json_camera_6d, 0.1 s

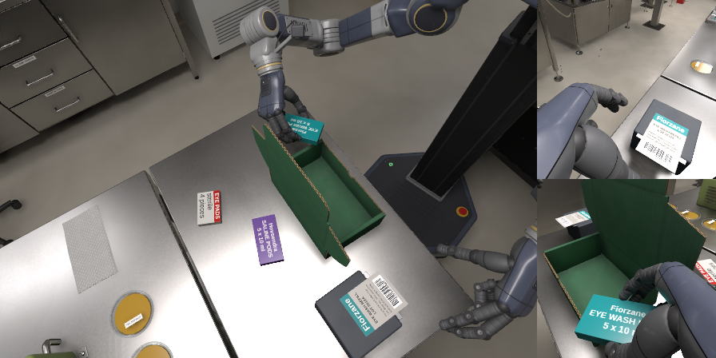R 73 -123 736, 62 58 52, -41 81 -42, 51, tips 15 12 124, 24 78 125, 7 78 125, -10 42 56, -21 41 51. L 285 170 494, -58 27 77, 16 -89 43, 96, tips 15 12 123, 24 -105 124, 6 -106 125, -10 -40 66, -22 -39 59. Base. Camera 1617, -11 -45 -89
{"right": {"position": [0.073, -0.123, 0.736], "rotation": [0.670, -0.050, -0.741, -0.405, 0.812, -0.421], "gripper": 0.051, "thumb": [0.015, 0.012, 0.124], "index": [0.024, 0.078, 0.125], "middle": [0.007, 0.078, 0.125], "ring": [-0.010, 0.042, 0.056], "little": [-0.021, 0.041, 0.051]}, "left": {"position": [0.285, 0.170, 0.494], "rotation": [-0.800, -0.373, -0.470, 0.159, -0.888, 0.432], "gripper": 0.096, "thumb": [0.015, 0.012, 0.123], "index": [0.024, -0.105, 0.124], "middle": [0.006, -0.106, 0.125], "ring": [-0.010, -0.040, 0.066], "little": [-0.022, -0.039, 0.059]}, "base": [0.000, 0.000, 0.000]}

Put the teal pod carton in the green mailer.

{"right": {"position": [0.098, -0.081, 0.704], "rotation": [0.644, -0.004, -0.765, -0.476, 0.781, -0.405], "gripper": 0.036, "thumb": [0.015, 0.029, 0.122], "index": [0.023, 0.070, 0.124], "middle": [0.006, 0.069, 0.123], "ring": [-0.010, 0.044, 0.056], "little": [-0.021, 0.042, 0.051]}, "left": {"position": [0.285, 0.171, 0.494], "rotation": [-0.800, -0.372, -0.471, 0.159, -0.888, 0.431], "gripper": 0.096, "thumb": [0.015, 0.012, 0.123], "index": [0.024, -0.106, 0.124], "middle": [0.005, -0.106, 0.125], "ring": [-0.010, -0.040, 0.066], "little": [-0.022, -0.039, 0.059]}, "base": [0.000, 0.000, 0.000]}
